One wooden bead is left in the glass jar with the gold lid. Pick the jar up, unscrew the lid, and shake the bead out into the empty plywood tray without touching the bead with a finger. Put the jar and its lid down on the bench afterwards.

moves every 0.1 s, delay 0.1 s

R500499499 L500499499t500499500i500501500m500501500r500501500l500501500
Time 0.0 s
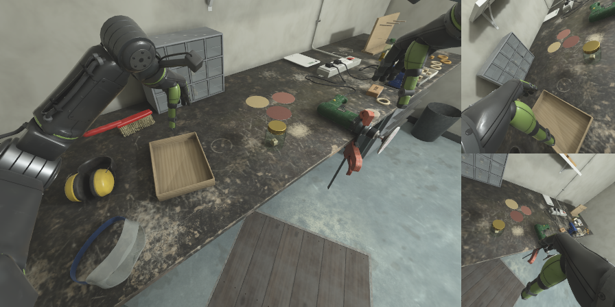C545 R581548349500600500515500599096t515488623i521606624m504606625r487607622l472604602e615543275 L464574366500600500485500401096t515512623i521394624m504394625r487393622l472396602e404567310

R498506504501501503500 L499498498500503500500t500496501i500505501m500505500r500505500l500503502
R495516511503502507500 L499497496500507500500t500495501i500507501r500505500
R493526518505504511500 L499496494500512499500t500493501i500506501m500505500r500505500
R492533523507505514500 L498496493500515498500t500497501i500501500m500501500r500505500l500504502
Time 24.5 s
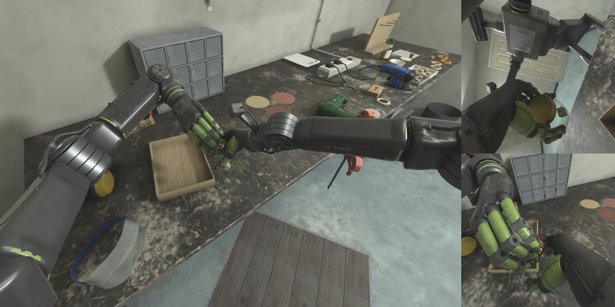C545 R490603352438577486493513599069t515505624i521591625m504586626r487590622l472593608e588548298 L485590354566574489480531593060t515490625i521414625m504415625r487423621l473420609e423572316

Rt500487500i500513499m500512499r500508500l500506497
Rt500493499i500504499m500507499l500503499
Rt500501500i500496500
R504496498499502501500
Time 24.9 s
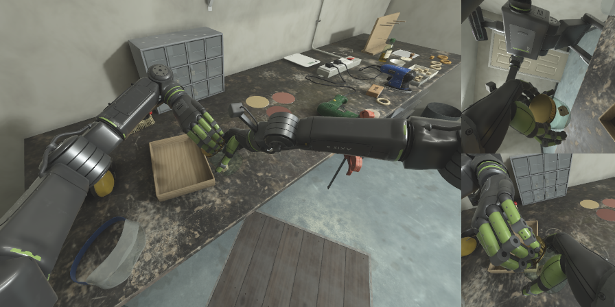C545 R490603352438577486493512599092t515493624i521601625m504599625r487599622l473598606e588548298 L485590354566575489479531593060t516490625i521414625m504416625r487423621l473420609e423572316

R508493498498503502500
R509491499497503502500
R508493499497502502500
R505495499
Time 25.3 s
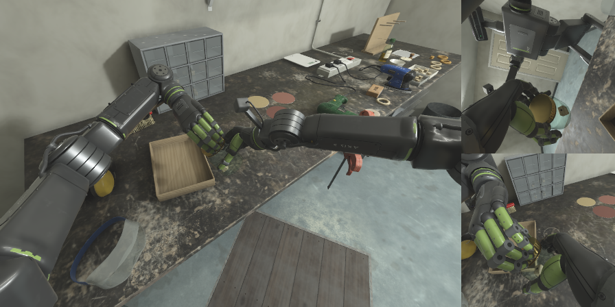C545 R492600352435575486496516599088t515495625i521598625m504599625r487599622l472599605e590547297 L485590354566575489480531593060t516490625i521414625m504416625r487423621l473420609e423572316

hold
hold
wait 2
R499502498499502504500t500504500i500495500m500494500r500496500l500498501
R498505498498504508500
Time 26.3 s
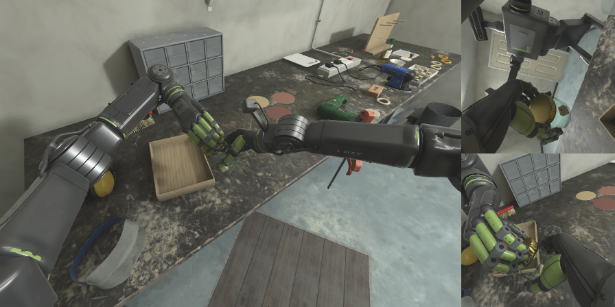C545 R492601352428568486499519598076t515500625i521592625m504592625r487593622l472597606e592551296 L485590354566575489480531593060t516490625i521414625m504416625r487423621l473420609e423572316

Rt500505500i500497500m500499500r500493500l500491503 L500499499
Rt500518501i500491501m500495500r500499500
Rt501529498i499484500m500490499r500497500
Rt501533497i499482499m500490499r500496500
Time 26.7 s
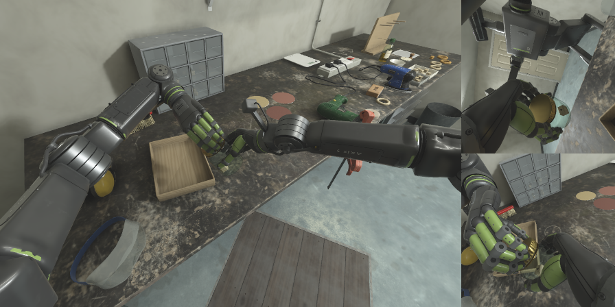C545 R492601352428568486499519598072t516503625i521590626m504591625r487592622l472589609e592551296 L485590354566574489480532593060t516490625i521414625m504416625r487423621l473420609e423572316

Rm500490499l500497501
Ri500482499
R501498498500500499500
R501497499501498497500l501498500
R502496500503497494500 L500499499500499500500
R502496500503497494500 L500499499498497501500
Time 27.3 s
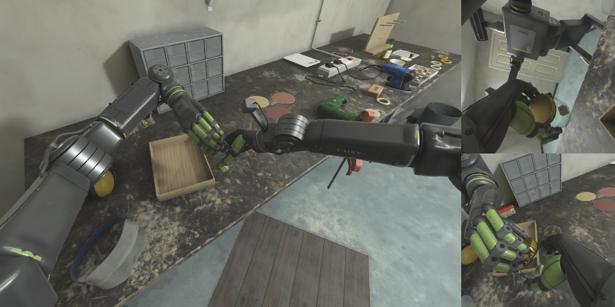C545 R492601352430570486498518598071t516504625i521590625m504590625r487591622l472589609e592550296 L485590354566574489480532593060t516490625i521414625m504416625r487423621l473420609e423572317

R501497500502498495500 L500498498496494501500
Rt500531497r501495500l500497501 L500499498493491501500
L500499499491490501500
L501498499491489502500r500504500e491503496
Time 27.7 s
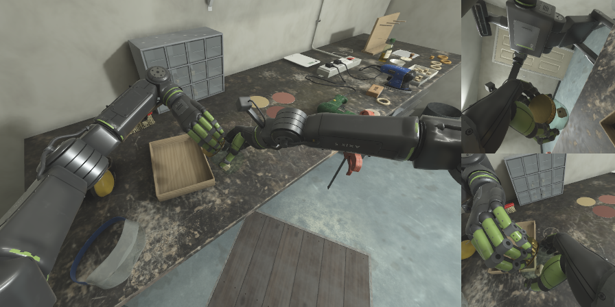C545 R493601352435575485496516599071t516504625i521590625m504590625r487591622l472589609e590548297 L485590354566574490473537589060t512490624i522415625m504415625r487423621l473420609e421573315

L501498499491489502500t509469495i498520498
L501498499490488502500
L501498499490488502500t514468495
L500499499490487502500t515468495r501503499
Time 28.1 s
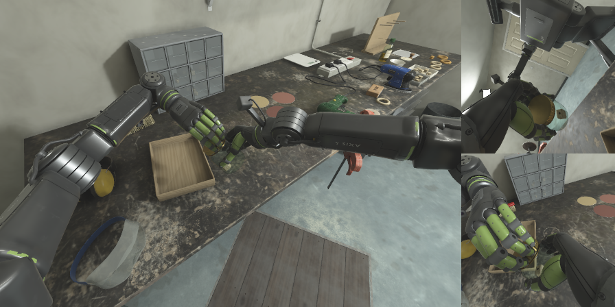C545 R493600352435575484495516598069t515505625i521589625m504590625r487591622l472589609e590548297 L485590354566574489460547579060t507490624i523416625m505415625r487423622l473420609e417575314

L499500499490487502500t515467494
L499500499490488502500
L499500500490488502500t517467494i496519498r500504499
L500500500493491502500
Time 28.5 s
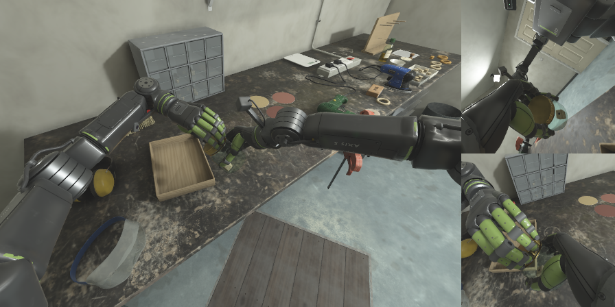C545 R493601352436575483494517598066t515507625i521588625m504589625r488591622l472590609e590548297 L485590353566574489448556565059t509490624i523416625m505415625r487421621l473420609e413578311

Lt516467494i496517498
hold
hold
L502499499498496501500t517467493m498515497
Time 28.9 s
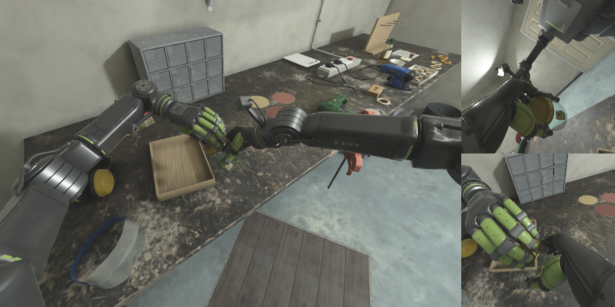C545 R493601352435574483494518598066t515507625i521588625m504589625r487590622l472590609e590548297 L485590353566574489445558559059t511490624i522417626m506414625r487421621l473420609e411579310

L504497497496495501500
L504496497494492502500
L504496498492490502500t517466493m498514498e490500495
L504497499490488502500e488499494
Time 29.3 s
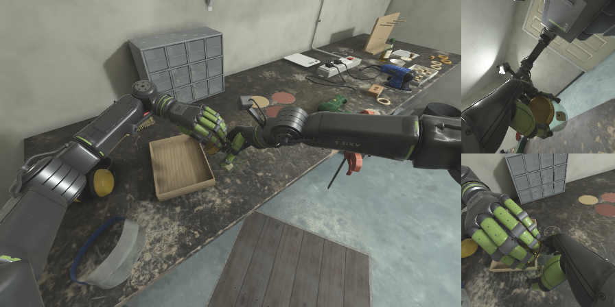C545 R493601352435574483494518598066t514506624i521588625m504588625r488590622l472590609e590548297 L486589352566574490442559555059t512491624i522418626m505415625r487422621l473420609e410579309

L503498499489487502500e489502493
L502499499489487502500
Rt503529497r500496500l501494501 L502499500489488501500
L501499500493491501500
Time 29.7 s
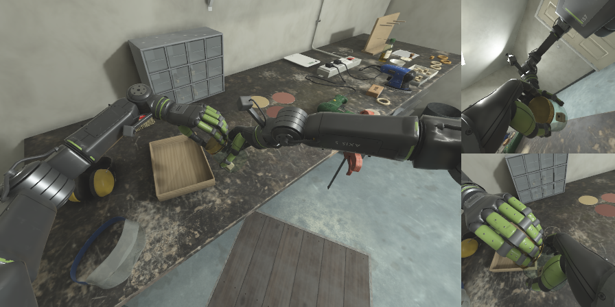C545 R493601352435574483494517598065t514506624i521586625m504587625r488589622l472590609e591548297 L487588353566575490433564538059t516491625i522418626m504416625r487422621l473420609e405580306

hold
Lt506467493m501511498r501502500
R502497500 Lt498468494r501500501
L501500497497498501500t494469494r501498501
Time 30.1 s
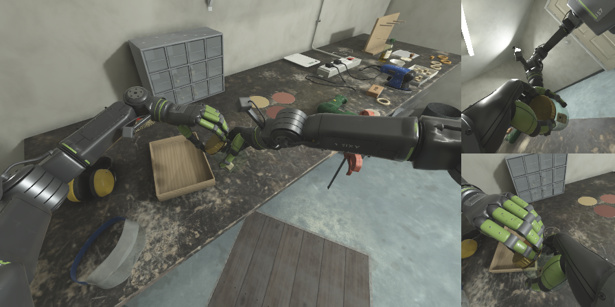C545 R493601352435575485495516599065t515506624i521586625m504587625r487589622l472589608e590548297 L487588353566574490430566529057t528489624i519417625m502418625r487425621l473420609e403580304

R502497500502503499500 L501500499487487502500t493469494
R502497500504505499500 L500500500477474504500
R501498498505506499500 L499500499472467506500t495469494i500518498m502512498r500504499e467491477
R500497498505506499500 L499499499472466506500
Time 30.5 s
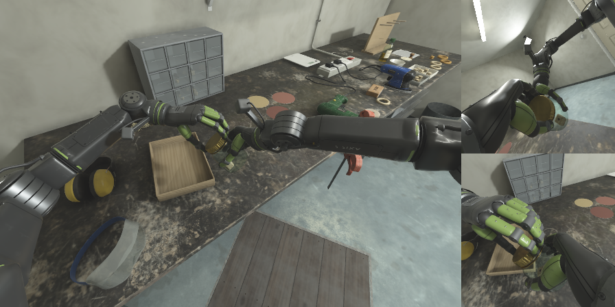C545 R493601352435576489499513599065t516507624i521587625m504587625r487589622l472589609e591548296 L487588353566574489425567503058t523489625i519416625m502416625r488422622l473420609e398580300

R501497498505505499500 L500499500473468505500t495470494r501505499
R502497499504505499500 L501500500475470505500
R502498499504504500500 L501501500477473505500t493470494m502513498e485467494
R502497499504503500500 L500500500481477504500e490464498
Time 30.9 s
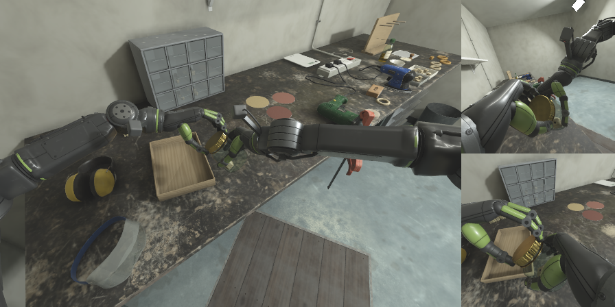C545 R493601353436577499507507600065t517507625i521587625m504587625r487589622l472589609e591550297 L487588354566575490434551445058t522489625i520416625m503416625r488423621l473420609e387571293

R502497498503503500500 L500500500483480504500t493469494i500518498
R501497498503503500500t499528497m501494499r500496500 L499500500483480504500
R501497498503503500500 L499501500483480504500
R502497498503503500500 L499501500483480504500e503481505
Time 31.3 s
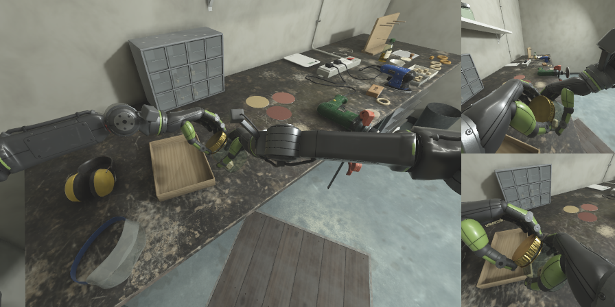C545 R493601353437577506511502599065t516507625i521587625m504587625r487588622l472589609e591551297 L487587354566575489454529416059t518490625i521417625m504416626r488422622l473420609e384558293

R502497498504504500500 L499501501483479504500e505482506
R502497499504504500500 L499501501479475505500
R502497499505505500500 L498501501474470506500t495468494i499516498
R503497498505506500500e498503501 L498501501472466507500
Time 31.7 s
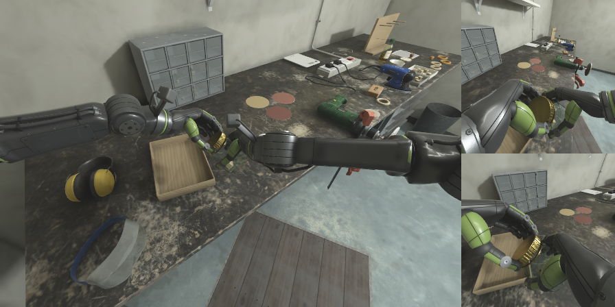C545 R493601353438577512516498599065t516507624i521587625m504587625r487588622l472589608e590553297 L487588354566574489482502402059t517491625i521417625m504416626r488422622l473420609e385551295

R503497498505506500500 L498501501471466507500
R503496499505506499500 L498501501470465507500e527482522
R503497499505506499500 L497502500470465507500
R503497499505506500500 L497501500471466507500
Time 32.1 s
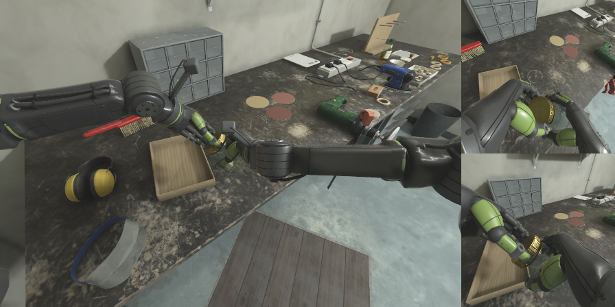C545 R493601353440577522524490597065t515506624i521587625m504587625r487589622l473589608e588555298 L487588355566574489530461413059t515492625i521418625m504416626r488422622l473420609e394544303

R503497499505506500500 L497501499470466507500
R503497499505506500500 L497501499470466507500t499466494i499514498m501511498r500504499e531489517
R503497499505506500500 L498501498470467507500
R503497499505506499500 L498500497470467507500
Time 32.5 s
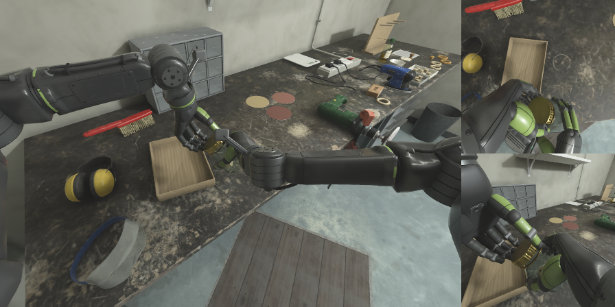C545 R493601354443575533531483594065t515506624i521586625m504587625r487588622l473589608e586557299 L486588355566574489566436462059t514492624i521419625m504417626r488422621l473420609e406539310

R503498499505506499500 L498500497470466507500t502466494
R502498499504506500500e492492504 L498500497470466506500
R502499499504506500500e486476506 L498501497470467506500e525502509
R502498499505506499500e482470507 L498500497470467506500e525494507
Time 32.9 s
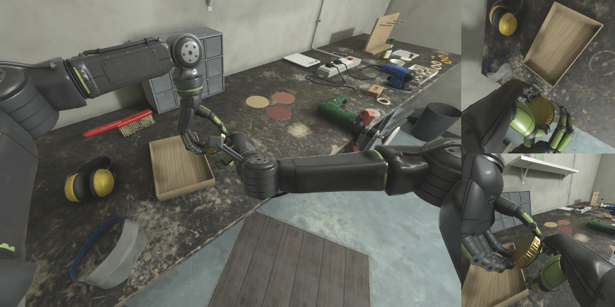C545 R493600354447573542538477589065t515506624i521586625m504586625r487588622l473589608e583557300 L485588355565575489574439527059t513492624i522419625m505417626r488422621l473420609e417539316

R502498499505506499500e481473506 L499498497471467505500t503466494i498513498e522495506
R502498499503505500500e488482503 L499496497479477503500
L497495498490490502500
L496494499
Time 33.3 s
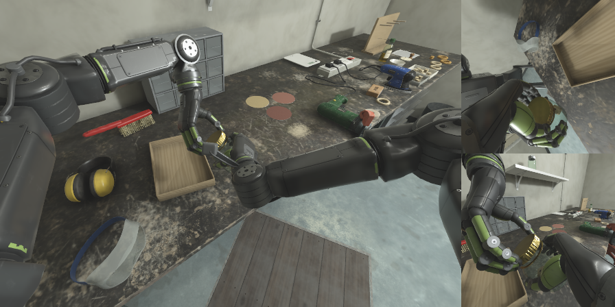C545 R493600354451570551545470584065t515506624i521586625m504586625r487588622l472589608e576547302 L485588355565575489554464576059t514492625i521419625m504417626r488422621l473420609e425538318

L496493499
L497495499
hold
hold
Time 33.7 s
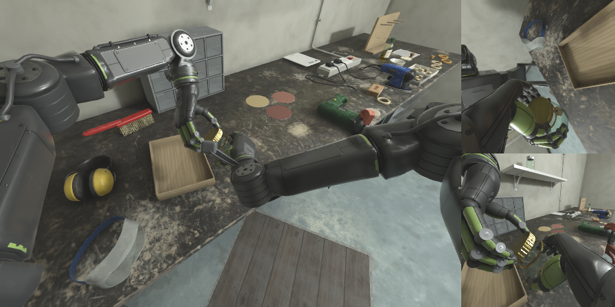C545 R494599354451571551546470584065t515506624i521586625m504586625r487588622l472589608e576546303 L483586355565575488553466577059t515491625i521418625m504416626r487422621l473420609e425537318

hold
R503501500501497494500 L492488500e498492498
R505504501503494488500 L483478501501500499500
R503504504504493484500 L478474502504502499500
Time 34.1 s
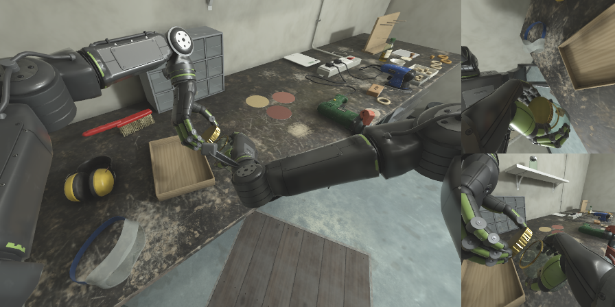C545 R494601355454573551541467585065t515506624i521586625m504586625r487588622l472589608e575546302 L481583355565575488553466577059t515491625i521418625m504416626r487422621l473420609e424537317

R498506506503492483500 L478477502507504499500e489482491
R492504509504492483500 L480478503510504499500e487480489
R488505511504492483500 L481481502512503499500
R483504512504492483500 L482485503512503499500t502466493
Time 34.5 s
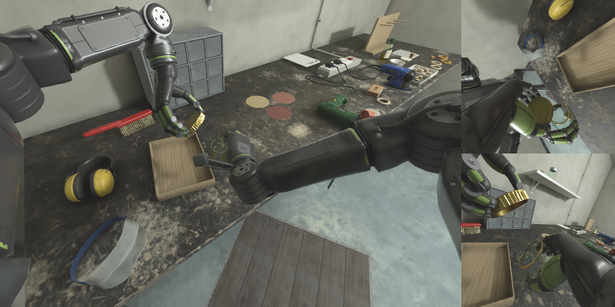C545 R493604358467580550521454586065t516506624i521586625m504586625r487588622l472589609e571542303 L471574357566575494556456570059t515491625i521418625m504416626r488422621l473420609e418529313

R480504513504492483500 L483488504512503499500
R478504513504491483500e474501503 L483490504512503499500
R477504514504491483500e477513504 L483492504512503500500
R477504513504492483500e479520504 L483495506512504500500
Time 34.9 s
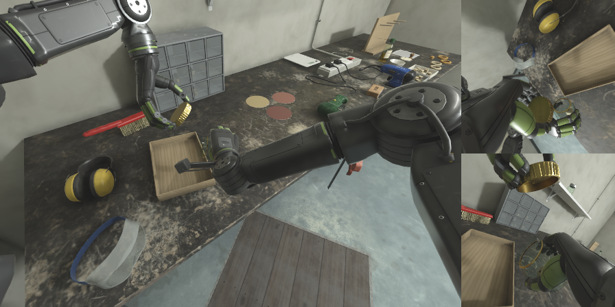C545 R485606365482584552497447585065t516506624i521586625m504586625r487588622l472589609e560540305 L464569360567574504558444559059t517491624i521417625m504416626r487422621l473420609e410526308

R477503513504492483500e480521503 L482496507512504500500
R478504512504492483500e479521502 L480498507511503501500
R479503511504492483500e480520501 L480498508510503501500t500468494i499516498m500513497
R482503508504492484500e482518500 L481500508510504501500
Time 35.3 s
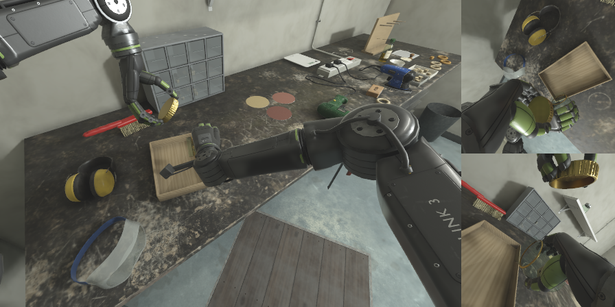C545 R475610371497583555474446580065t516506624i521586625m504586625r487588622l472589609e551548306 L455569364567573513561435545059t517491624i521417625m504416626r487422621l473420609e402526304

R487503506504492486500e485513500 L482501508509503501500
R491502504503493487500t499529497m500494499r501496500l500495501e489512499 L483501507507503501500
R494499503503494489500e494510499 L485499506506503501500
R496500501503495490500e495509499 L487501506506502501500
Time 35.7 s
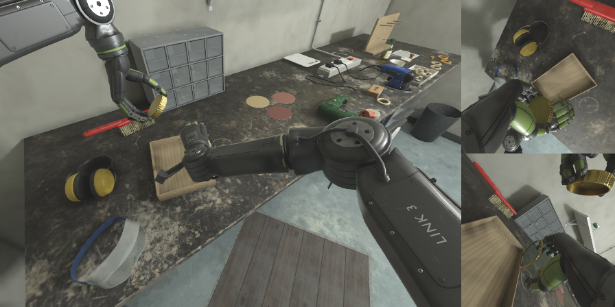C545 R470611374509580559454451574065t516506624i521586625m504586625r487588622l472588609e546554306 L447569368567571518564431533059t517491624i520418625m503416625r487422621l473420609e398527300

R498500500503495490500e496506499 L488501506506502501500t499467494r501504500
R499500499502496491500 L488501505505502501500
R499499500502496491500e496502499 L488501505504502501500
R498501500502496491500 L488502504504502501500
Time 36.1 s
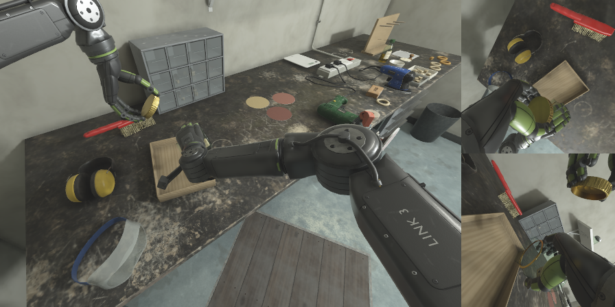C545 R469612375516576563443456569065t516506624i521586625m504586625r488588622l472588609e544557305 L442571371567571522566429526059t516491624i520418625m503416625r488421622l473420609e395528298

R498500499502495491500e494505500 L488500504504502501500
R498499499502495491500 L489499505504503501500
R499500499502496491500t498529497l500496501e495504499 L490501505504503501500
R498499500503496492500 L490500505504502501500
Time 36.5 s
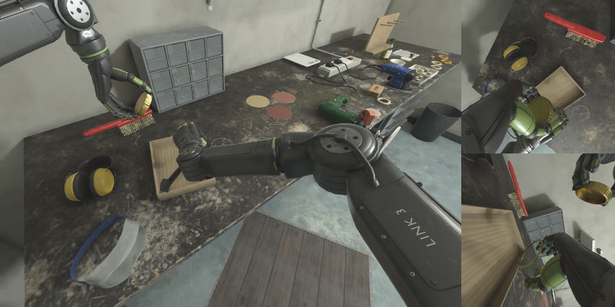C545 R468611376522572566432463563065t516506624i521586625m504586625r488588622l472588609e543556305 L436570374567570523568429519059t516491624i520418625m503416625r488421622l473420609e393529297

R498501500502496492500e494506499 L490501504504502501500t498467494m502512497
R498501499502495491500 L490501504504503501500
R498501499502495491500e495506499 L491500504504503501500
R497500499502496491500 L492499503503502501500
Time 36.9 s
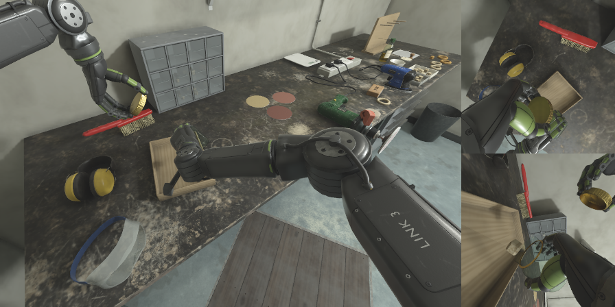C545 R467612376527566570424470557065t516506624i521586625m504586625r488588622l472588609e541558305 L431572376567570524569429512059t515491624i521418625m504416625r488421622l473420609e391531296

R497501498502496491500e494505498 L493500503503502502500
R497501499502495491500 L494500503503503502500
R498501499502495491500e493505499 L495499502503503503500
R498501499502496491500 L496499501504502504500
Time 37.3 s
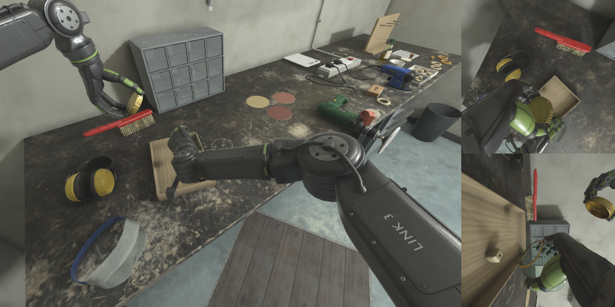C545 R466614377531561573417480552065t516506624i521586625m504586625r488588622l472588609e539560304 L428572378567570525571430507059t514491624i521418625m504416625r488421622l473420609e391531295

R498501498502496492500e492505499 L498499500504502505500
R499499499 Lt501467494r500505499
R500499498501499499500t497529497l501496501
hold
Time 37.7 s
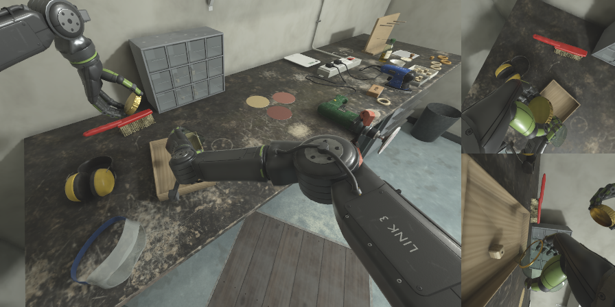C545 R465614377533556576413486547065t516506624i521586625m504586625r488588622l472589609e537561304 L427572379564573526575434502059t514491624i521418625m504416625r487421622l473420609e390531295

hold
R502491499497502507500e505502501 L494508502501501503500
R504484500494503514500e516506502 L487517506503503506500
R508483502492504517500e519508503 L485521508503504507500
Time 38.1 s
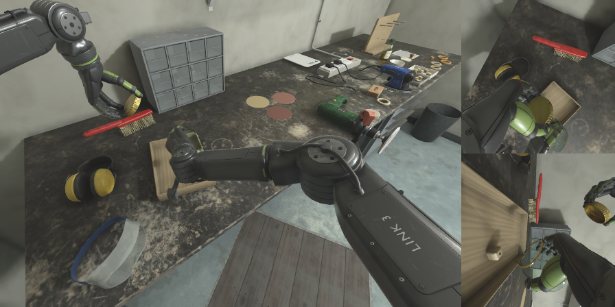C545 R465613377530560574415482549065t515506624i521586625m504586625r488588622l472589608e539562304 L425575380562574526577436501059t514491624i521418625m504416625r487421621l473420609e390532295

R509484502492504518500e520508502 L486520508503504508500
R511485503493505518500e521510500 L487520507503504508500
R513486503493504517500 L488519506503504508500t502467494m501512498
R515489504493504517500 L488519506502504508500
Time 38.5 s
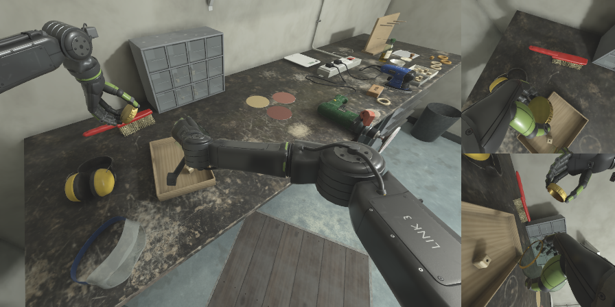C545 R468607378517574565425467557065t515506624i521586625m504586625r488588622l472589608e548565305 L418585384555580526583445493059t515491624i521418625m504416625r487421621l473420609e390535296

R516490504493504518500 L489518506502504508500
R517492505493504518500 L490517506502504509500
R518493505493505518500 L491517505501504509500
R519495505492505517500 L492517505500505508500
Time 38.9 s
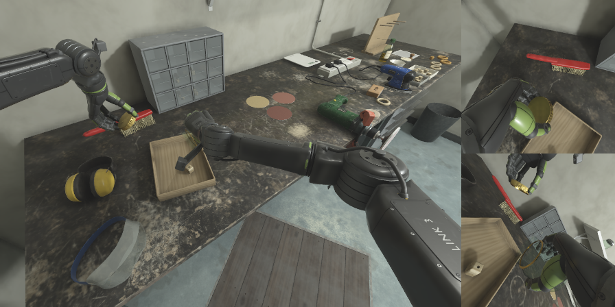C545 R474604380500583556439455565065t515506624i521586625m504586625r488588622l472589608e558568304 L413593387546585524589456487059t515491624i521418625m504416625r487422621l473420609e390537297

R519496505492504517500 L492516504500505508500
R519497505493504518500 L493515504500505509500
R519499505493504518500 L494515504500505509500
R520500505493504517500 L495515503499505509500
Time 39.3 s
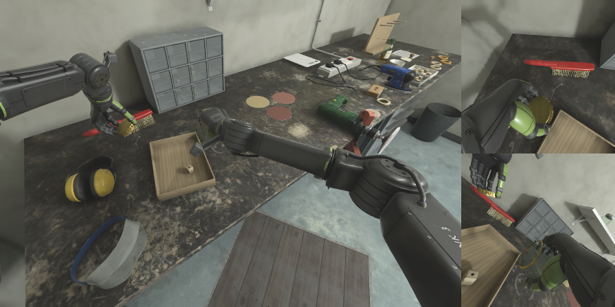C545 R481604382480586547456450575065t515506624i521586625m504586625r488588622l472589608e567572303 L409601389537591521592467480059t515491624i521418625m504416625r487422621l473420609e392540300

R519501505493504517500 L495514503499505508500
R518502505493504518500e511519491 L496513503498505508500
R518503505493505518500e509521490 L496513502498505509500
R518505504492504517500e508518491 L496513502498505509500
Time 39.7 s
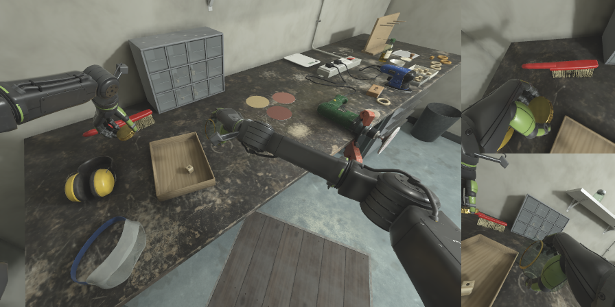C545 R488605385461583539474449582065t515506624i521586625m504586625r488588622l472589608e573579299 L406608391527595516594478473059t515491624i521418625m504416625r487422621l473420609e395542303

R517505504493504517500t499529497l501494501e508514492 L497513502497506508500
R516506504493504518500 L498512502497506508500
R515507503493504518500 L498512501497506508500
R514508503493505518500 L498512501497506508500
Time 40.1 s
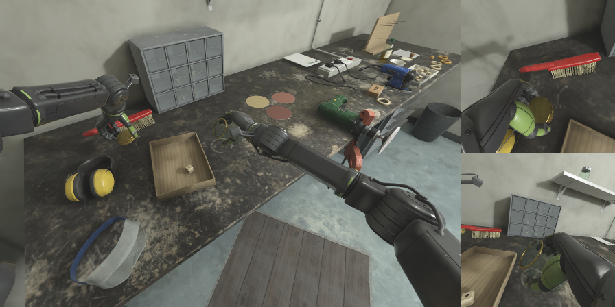C545 R494608387442574533492455589065t515506624i521586625m504586625r488588622l472589608e577585295 L404615392516598510593488466059t515491624i521418625m504416625r487422621l473420609e399544306

R513508502493505517500t500529497i501486500l500496501 L499512501496506508500
R512509502492504517500 L500512500496506508500
R511509502493504517500 L500511500496505508500
R510511501493504518500 L500511500497504506500
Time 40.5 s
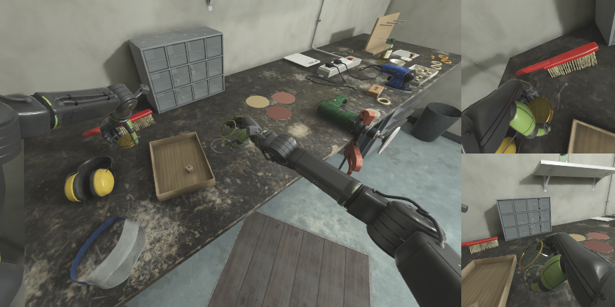C545 R498612388426561530509465593065t515506624i521586625m504586625r488588622l472589608e579591291 L403621393505600503591497458059t515491624i521418625m504416625r487422621l473420609e402547309

R509511501493504518500 L500510500498503504500
R508511501492504517500 L499510499
R506512500492504517500 L500510499
R505513499493505518500 L500511499
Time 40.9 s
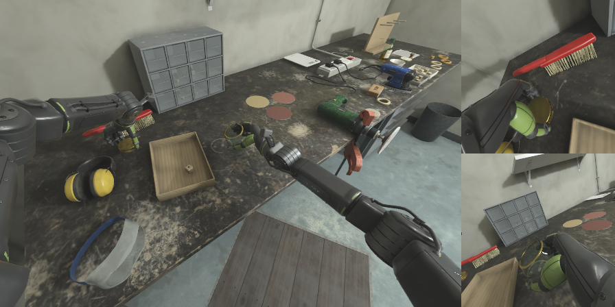C545 R501617389414543529522480596065t515506624i521586625m504586625r488588622l472589608e579595289 L402626393500600500589500455059t515491624i521418625m504416625r487422621l473420609e405550311

R504512499493505517500 L500510499
R503514499494503514500 L500512499
R503516499495502511500 L501514499
R503515499 L501514499
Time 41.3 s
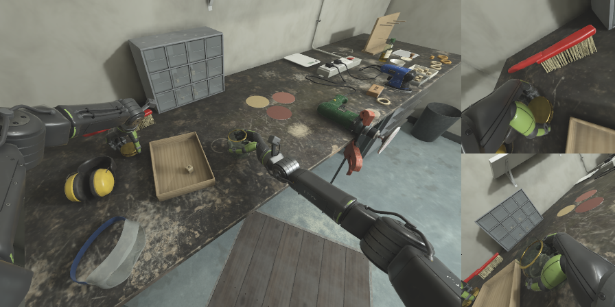C545 R502623389408525530530496595065t515506624i521586625m504586625r488588622l472589608e577599287 L402632393500600500589500455059t515491624i521418625m504416625r487422621l473420609e407553312

R501512499 L501512499
R501506499 L501507499
R500501498
hold
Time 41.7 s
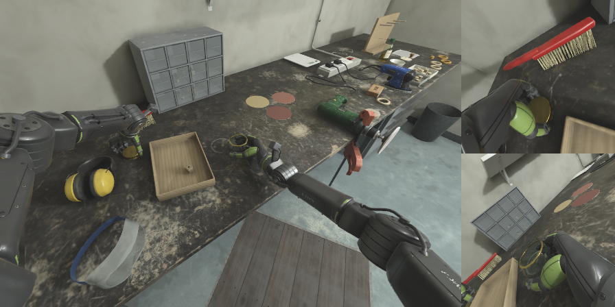C545 R503627390408523531531498595065t515506624i522586625m504586625r488588622l472589608e575597289 L402636394500600500589500455059t515491624i521418625m504416625r487422621l473420609e408556313

Rt501529497i500485500r499497499l501495501
hold
hold
R500500499r500495500
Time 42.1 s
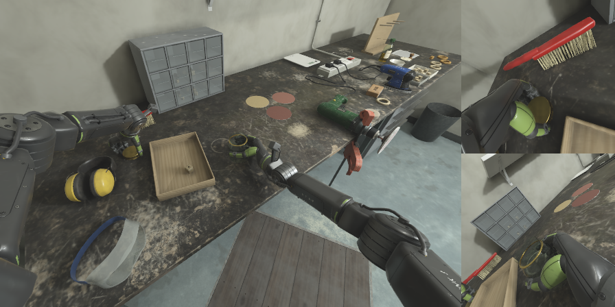C545 R502627390408523531531498595065t516506624i521586625m504586625r487588621l473589608e575597289 L402636394500600500589500455059t515491624i521418625m504416625r487422621l473420609e408556313

hold
hold
R500500499500500501500t499515499i500492500m500497499r500498500l500498501 Lt500483499i500508500m500506500r500502500
Rt499500500i500500501m500500501r500501500l500501500 Lt501500500i500501500m500501500r500501500
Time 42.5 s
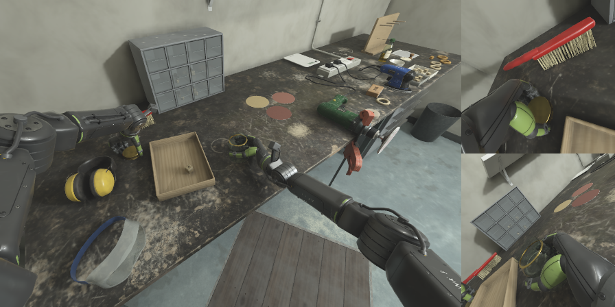C545 R502627390408523531531498595065t516506624i522586625m504586625r487588622l473589608e575597289 L402636394500600500589500455059t515491624i521418625m504416625r487422621l473420609e408556313

Rt500498500i500502500m500502500r500502500l501500500 Lt500502500i500498500m500498500r500498500l500498500
Rt500497500i500504500m500504500r500505500l500504499 Lt500503500i500496500m500496500r500495500l500495500
Rt500491500i500510499m500511499r500510500l500508497 Lt500509499i500489500m500489500r500486500l500488499
Rt499483498i500518498m500517500r500515500l500513495 Lt500511499i500487500m500486500r500486500l501489499
